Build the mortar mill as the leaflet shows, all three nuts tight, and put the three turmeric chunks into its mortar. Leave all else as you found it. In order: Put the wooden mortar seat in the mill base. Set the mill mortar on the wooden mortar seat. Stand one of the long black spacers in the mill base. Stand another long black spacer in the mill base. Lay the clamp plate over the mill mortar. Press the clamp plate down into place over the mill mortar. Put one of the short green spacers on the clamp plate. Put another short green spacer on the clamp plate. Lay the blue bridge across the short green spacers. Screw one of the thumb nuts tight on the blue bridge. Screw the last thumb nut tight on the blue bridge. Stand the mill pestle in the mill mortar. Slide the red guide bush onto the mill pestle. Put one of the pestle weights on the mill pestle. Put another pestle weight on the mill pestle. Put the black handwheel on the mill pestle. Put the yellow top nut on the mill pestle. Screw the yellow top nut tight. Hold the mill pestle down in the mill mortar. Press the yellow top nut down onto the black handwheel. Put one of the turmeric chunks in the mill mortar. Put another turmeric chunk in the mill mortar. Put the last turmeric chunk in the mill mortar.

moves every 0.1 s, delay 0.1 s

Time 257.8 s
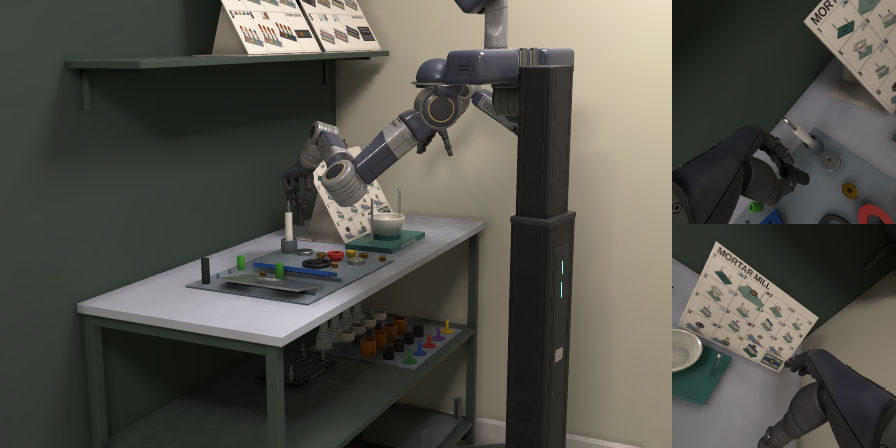C512 R579600998500600500420500560096t515488623i521606624m504606625r487607622l472604602e662589959 L474624905499600500571500430013t515468624i524441625m506438625r490457556l478458550e505596811

L537490535500508499500
L536489535500508499500
L536489535500508500500e496489535
L537489535501508500500e497487535
L537490535501508500500
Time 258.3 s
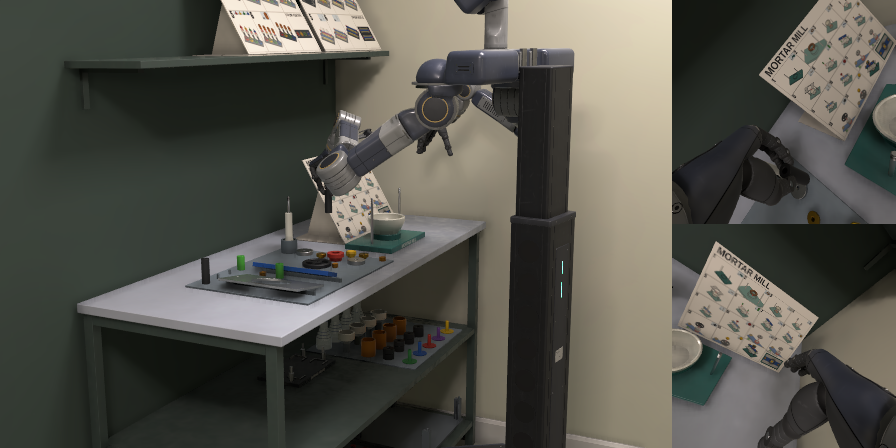C512 R579600998500600500420500560096t515488623i521606624m504606625r487607622l472604602e662589959 L494619925499600499559500419013t515468624i524441625m506438625r490457556l478458550e501592829

L537489535501508500500
L536489534500507500500
L536490534500507500500e508485538
L536489535501508500500e510484537
L536489535501508500500t502487496m499506497e514485537
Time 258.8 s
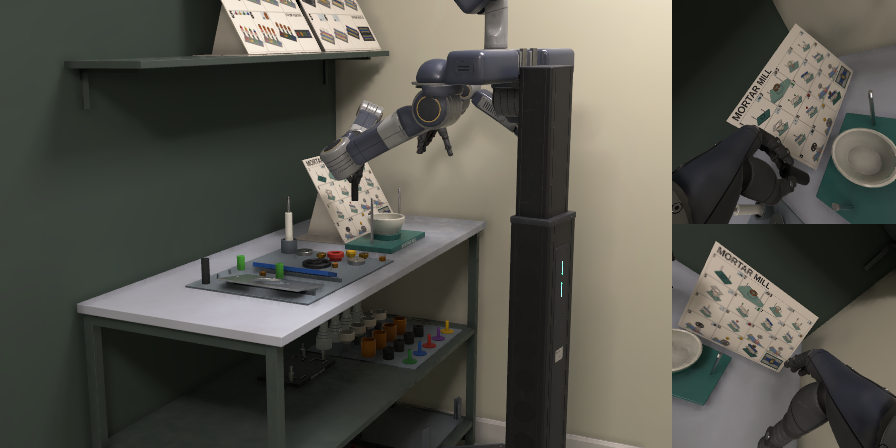C512 R579600998500600500420500560096t515488623i521606624m504606625r487607622l472604602e662589959 L514613946499600499547499412013t515468624i524441625m506438625r490457556l478458550e504585851

L537489534501508500500t502485496i499507498m499507497e517485537
R500499498 L537489534501508500500t502487496i499506498m500506497e520484536
L536489534501508500500t502486495i499507497m500507497
L536489534501508500500t501484495i498508497
L534490533501507500500m500508496
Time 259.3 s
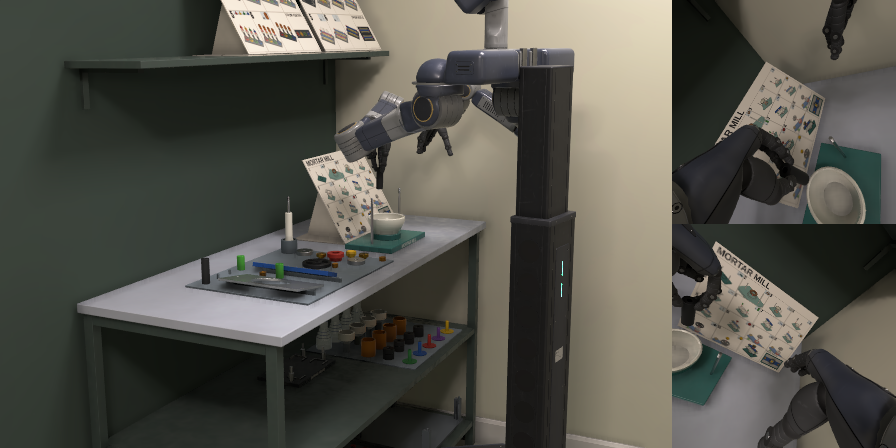C512 R579600998500600500420500560096t515488623i521606624m504606625r487607622l472604602e662589959 L535608966499600499533500405013t516467624i524441625m506438625r490457556l478458550e514576871

L530491529501506500500
L525493522501505500500
L514500512501503501500
L505506503t502486496i499507498m500507498
L500506499t501489496i499506498m500505498
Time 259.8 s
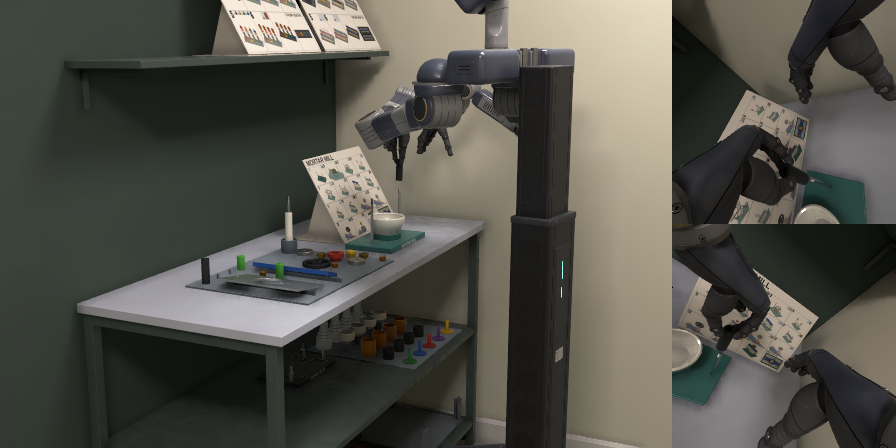C512 R579600998500600500420500560096t515488623i521606624m504606625r487607622l472604602e662589959 L549605981499600500522500403013t515467624i524441625m506438624r490457556l478458550e527570883

L500503498
hold
Lm500506498
hold
hold
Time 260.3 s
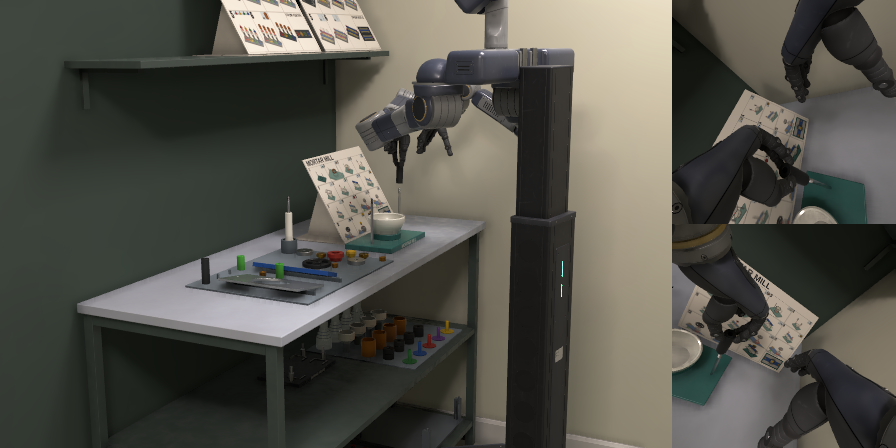C512 R579600998500600500420500560096t515488623i521606624m504606625r487607622l472604602e662589959 L549607981499600500522501403013t515468624i524441625m506438624r490457556l478458550e527571883

hold
hold
L499499498
L499499497
hold
hold
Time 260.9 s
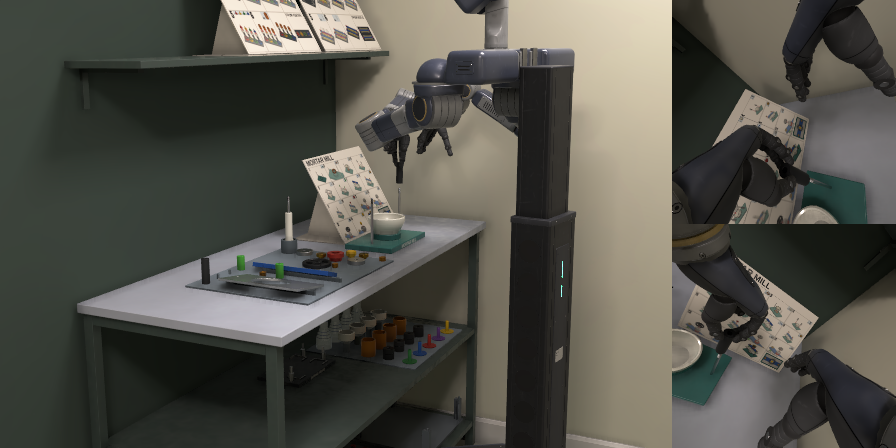C512 R579600998500600500420500560096t515488623i521606624m504606625r487607622l472604602e662589959 L549607981499600500522501403013t515468624i524441625m506438625r490457556l478458550e527571883

hold
L500505498502500499500e497502498
L500511497503500498500
L499511497
L500509498
L501512498
